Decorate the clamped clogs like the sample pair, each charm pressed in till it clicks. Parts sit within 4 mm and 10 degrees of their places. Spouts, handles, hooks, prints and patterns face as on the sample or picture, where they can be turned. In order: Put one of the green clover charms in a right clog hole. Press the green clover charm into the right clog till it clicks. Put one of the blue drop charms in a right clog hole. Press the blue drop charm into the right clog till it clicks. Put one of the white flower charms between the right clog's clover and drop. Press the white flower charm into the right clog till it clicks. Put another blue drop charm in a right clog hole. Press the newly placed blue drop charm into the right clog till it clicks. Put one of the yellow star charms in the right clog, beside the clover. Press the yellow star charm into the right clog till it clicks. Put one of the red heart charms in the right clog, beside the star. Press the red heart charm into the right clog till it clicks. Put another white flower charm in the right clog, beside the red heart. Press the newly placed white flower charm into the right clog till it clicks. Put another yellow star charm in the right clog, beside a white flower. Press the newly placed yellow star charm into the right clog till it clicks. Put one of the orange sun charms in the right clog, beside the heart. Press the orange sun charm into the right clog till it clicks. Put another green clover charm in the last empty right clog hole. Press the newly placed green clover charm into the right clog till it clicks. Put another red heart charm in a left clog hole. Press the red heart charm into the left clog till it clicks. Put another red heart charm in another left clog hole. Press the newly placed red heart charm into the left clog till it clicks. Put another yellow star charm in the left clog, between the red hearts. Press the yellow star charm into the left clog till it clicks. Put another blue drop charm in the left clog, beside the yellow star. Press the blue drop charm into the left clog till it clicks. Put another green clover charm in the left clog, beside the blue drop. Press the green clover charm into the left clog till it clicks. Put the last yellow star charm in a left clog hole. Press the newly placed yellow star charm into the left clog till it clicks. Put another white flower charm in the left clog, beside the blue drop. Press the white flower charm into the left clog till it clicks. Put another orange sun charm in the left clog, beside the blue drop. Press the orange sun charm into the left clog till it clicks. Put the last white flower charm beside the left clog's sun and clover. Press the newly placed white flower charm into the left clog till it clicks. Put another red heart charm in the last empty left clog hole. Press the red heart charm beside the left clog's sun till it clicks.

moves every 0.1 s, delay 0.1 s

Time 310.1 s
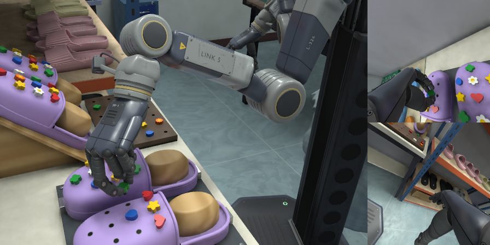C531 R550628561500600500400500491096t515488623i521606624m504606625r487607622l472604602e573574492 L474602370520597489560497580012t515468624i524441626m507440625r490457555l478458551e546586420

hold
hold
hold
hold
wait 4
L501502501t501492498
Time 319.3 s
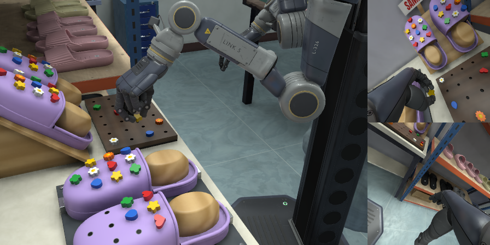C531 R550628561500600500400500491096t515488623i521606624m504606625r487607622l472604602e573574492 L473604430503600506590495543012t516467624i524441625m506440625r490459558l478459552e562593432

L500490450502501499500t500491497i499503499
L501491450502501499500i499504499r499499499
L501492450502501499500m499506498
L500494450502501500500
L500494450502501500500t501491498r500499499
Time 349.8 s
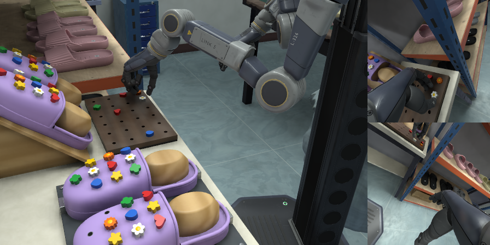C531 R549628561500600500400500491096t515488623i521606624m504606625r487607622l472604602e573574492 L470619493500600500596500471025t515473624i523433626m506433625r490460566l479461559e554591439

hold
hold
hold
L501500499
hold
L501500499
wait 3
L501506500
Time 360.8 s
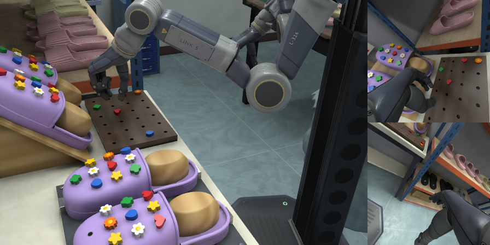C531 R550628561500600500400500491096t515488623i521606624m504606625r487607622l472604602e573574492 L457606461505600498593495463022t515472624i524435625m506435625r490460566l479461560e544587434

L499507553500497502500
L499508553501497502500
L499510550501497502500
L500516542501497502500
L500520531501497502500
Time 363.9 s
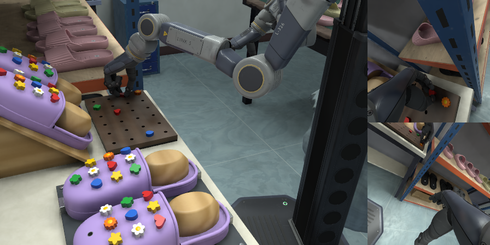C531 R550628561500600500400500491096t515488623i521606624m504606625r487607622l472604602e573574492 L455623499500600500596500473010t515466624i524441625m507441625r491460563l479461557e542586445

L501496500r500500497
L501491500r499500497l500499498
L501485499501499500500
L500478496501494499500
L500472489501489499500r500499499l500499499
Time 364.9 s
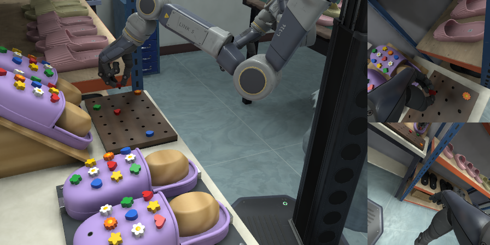C531 R549628561500600500400500491096t515488623i521606624m504606625r487607622l472604602e573574492 L456608482504600502600496496010t515466624i523441625m506441625r490459558l478459552e542586443

L502491449500487497500l500500499
L502491449500487497500t501493498r500499499
L502492449499486497500m500503499
L502493449499486497500t501494499i500504499l501500500
L502493449499487498500e497498488
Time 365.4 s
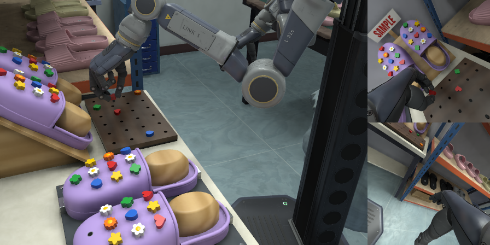C531 R549628561500600500400500491096t515488623i521606624m504606625r487607622l472604602e573574492 L456603454508600504597491522009t515466624i523442625m506442625r490458556l478458551e544587438

L502494448499487498500r500500501l501500501
L502494448499486497500
L502495449499486497500
L502495449499487497500
L502496449499487497500
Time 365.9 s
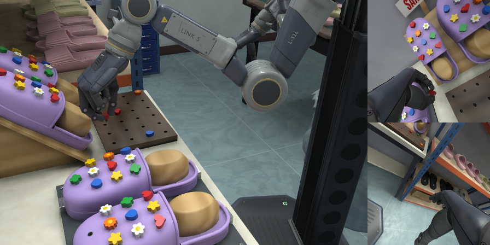C531 R549628561500600500400500491096t515488623i521606624m504606625r487607622l472604602e573574492 L457600422512599505586487549009t515466625i524442626m506442625r490458557l479458552e540585431

L502496449498487497500
L502497448498487497500
L502497448498486497500
L502498449498486497500
L502498449498487497500
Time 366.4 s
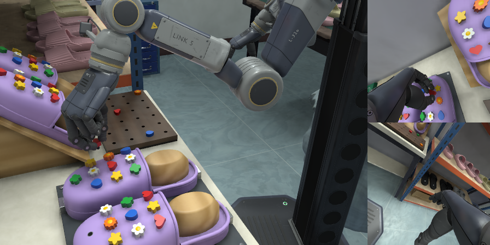C531 R549628561500600500400500491096t515488623i521606624m504606625r487607622l472604602e573574492 L458599393517598507570483570009t515466625i524442626m506442625r490458557l479458552e534580423

L502499449498487498500
L502500449498487498500
L503501449498487497500t500492497i499505498
L503503451497487497500t501491497r500499499l500500499
L504510459497487497500i498505498m501503498
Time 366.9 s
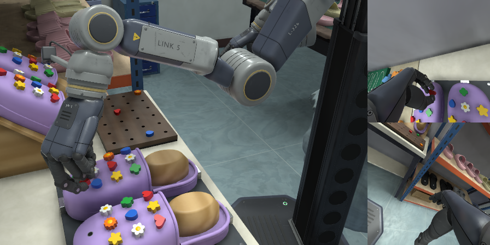C531 R549628561500600500400500491096t515488623i521606624m504606625r487607622l472604602e573574492 L459599365521597509549482585009t514466624i524442625m506442625r490458557l479458552e527571413

L505515470497487497500t501490497i498506498m500505498
L504515485498490498500
L503512498498494499500
L502506502t501492498m500503499r499500499
Lt501493498i499505499r499500500
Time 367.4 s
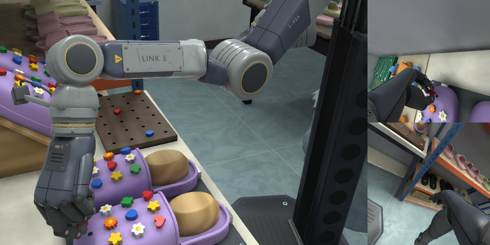C531 R549628561500600500400500491096t515488623i521606624m504606625r487607622l472604602e573574492 L461606353523597510532483593008t514465624i524442625m506443625r490457556l478458551e525567410

L501499502l500500501
hold
L501500501t501493498m501502499r500501501
L502502501500499500500t501494498i499504498
L503505501500498500500t501495499i499504499r500501501l501501501
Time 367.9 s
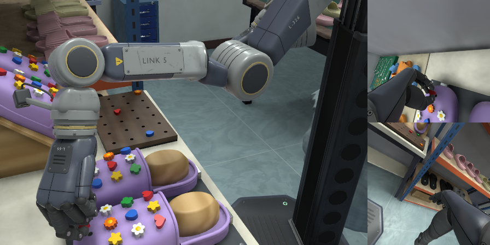C531 R549628561500600500400500491096t515488623i521606624m504606625r487607622l472604602e573574492 L461607354523597509532483593009t514466624i524442626m506442625r489457557l478458552e526568410

L503506502m500501500r500501502l501501502
L503505502
L502503502r500500502
L502503501t500496499i500503499
L502503501t500499500i500501500m500501500r500500499
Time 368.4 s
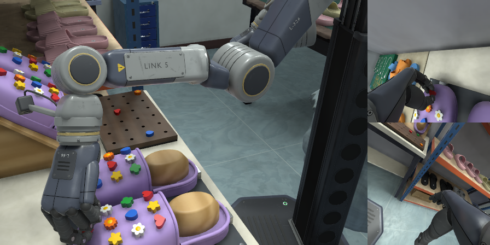C531 R550628561500600500400500491096t515488623i521606624m504606625r487607622l472604602e573574492 L462610354523597510531483594009t515466625i524442626m506442625r490458559l478459554e526569411

Lt500501500i500499500m500499500l500500499
Lt500502500i499497500m500497500
L500499500t500503500i499496500m500496500
Lt500504500i500495500m500495500
Lt501504500i500495500m500495500r500501503l500500502
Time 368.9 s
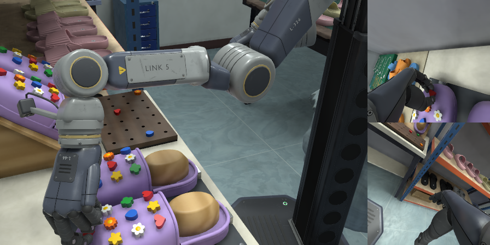C531 R549628561500600500400500491096t515488623i521606624m504606625r487607622l472604602e573574492 L462611354523597510531483594014t514469625i523439626m506440625r490459559l478459553e527569411

Lt501502500m500497500r500501505l500500503
Lt501500500l500500503
Lr500500504l500500503
Li500501500
L501499502r500500502
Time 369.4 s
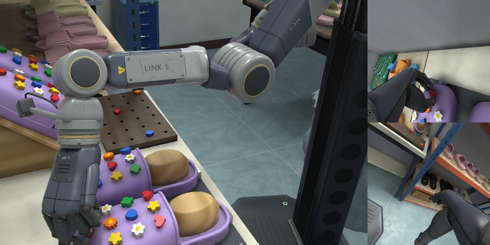C531 R549628561500600500400500491096t515488623i521606624m504606625r487607622l472604602e573574492 L462611354523597510531483594022t515472625i523435626m506435626r490460564l478460556e527569411

Ll501500501
L502498502r500500501
hold
L501499501l500501501
hold
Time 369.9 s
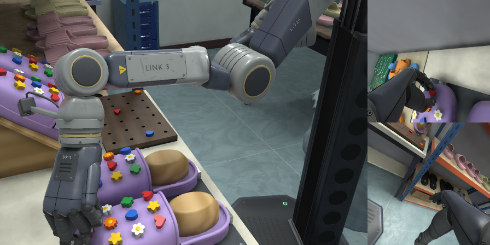C531 R550628561500600500400500491096t515488623i521606624m504606625r487607622l472604602e573574492 L462611354523597510531483594021t515471625i523436626m506435626r490460566l478460558e527570411

L499495500499500500500
L498488498497501501500
L496488495495501502500t500504500i500495500m500496500l501500501
L495494489495501502500
L496501489496501501500
L500508495
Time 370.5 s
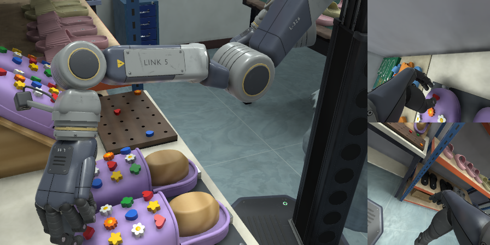C531 R550628561500600500400500491096t515488623i521606624m504606625r487607622l472604602e573574492 L460607351521598504532489594027t515474625i523432626m506432626r490460566l479461560e526569410

L504516501
L507524503
L510530504
L510529503i500500499
L509529501t502502501
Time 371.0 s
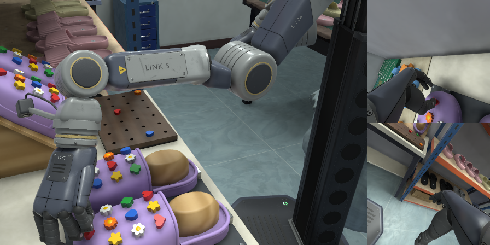C531 R550629562499600500400499491096t515488623i521606624m504606625r487607622l472604602e573574492 L459610351519598501533493594027t514473623i523431626m506431626r490460566l479461560e527569410

Lt502504502
Lt503505502
L506517499
L502496498t504505502
L498477497499500500500
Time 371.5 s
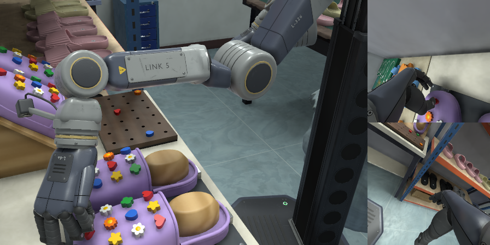C531 R550629561499600500400499491096t515488623i521606624m504606625r487607622l472604602e573574492 L460610350520598503533491594027t514473623i523431625m506431626r490460566l479461560e526569410

L498463498498502503500t501503501
L506459507499502504500t499508500i500492501m500491500
L515460518500502504500t498515499i500483500m500483499
L522466527500502503500t498522499i500477500m500476500
L527476533500502503500t499525499i500474500m500474500e517520511
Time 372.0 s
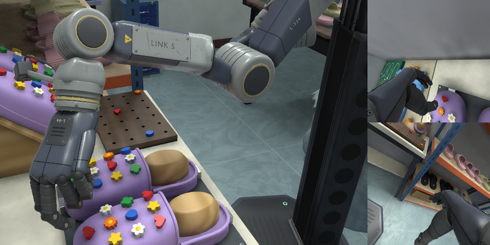C531 R550628561500600500400500491096t515488623i521606624m504606625r487607622l472604602e573574492 L463591354516599502536493593053t516487625i524419626m506419625r490460566l479461560e528571412

L530483537500503503500t500521499i500479499m500478500
L531486539500503502500t500513498
L532488541500502502500
L533490541501502503500
L532491541501502503500
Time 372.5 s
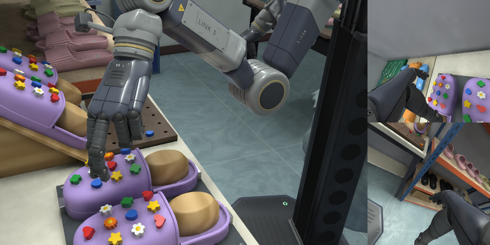C531 R550628561500600500400500491096t515488623i521606624m504606625r487607622l472604602e573574492 L477583372510599500540496592096t515512623i524395624m507394625r490460566l479461560e538581419

L532491540500502502500
L530492537500502502500
L527492533501502502500
L524493531501502502500e508507527
L523494531500502502500e505506542
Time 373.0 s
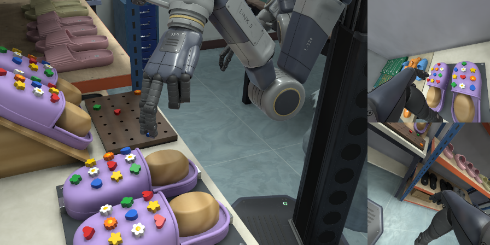C531 R550628561500600500400500491096t515488623i521606624m504606625r487607622l472604602e573574492 L493579392504600500544498590096t515512623i524394624m507394625r490460566l479461560e548588427

L524494531500502502500e507504544
L522494526500502502500e508502536
L517496520e507500526
L510498511e504499515
L504499504e500499506
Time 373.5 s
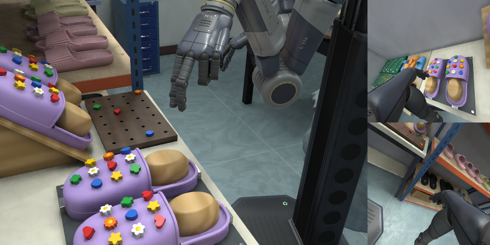C531 R550628561500600500400500491096t515488623i521606624m504606625r487607622l472604602e573574492 L505576407500600500547500588096t515512623i524394624m507394625r490460566l479461560e553590446

hold
hold
hold
hold
hold
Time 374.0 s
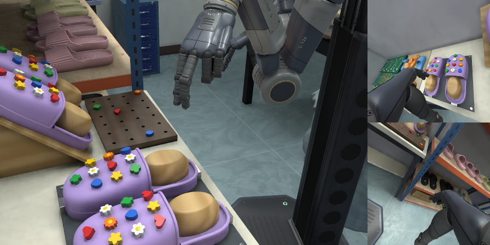C531 R549628561500600500400500491096t515488623i521606624m504606625r487607622l472604602e573574492 L505576407500600500547500588096t515512623i524394624m507394625r490460566l479461560e553590448

hold
hold
hold
hold
hold
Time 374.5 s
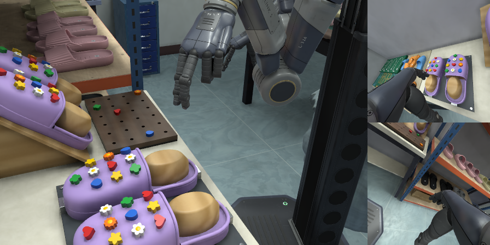C531 R549628561500600500400500491096t515488623i521606624m504606625r487607622l472604602e573574492 L505576408500600500547500588096t515512623i524394624m507394625r490460566l479461560e553590448

hold
hold
hold
hold
hold
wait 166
done
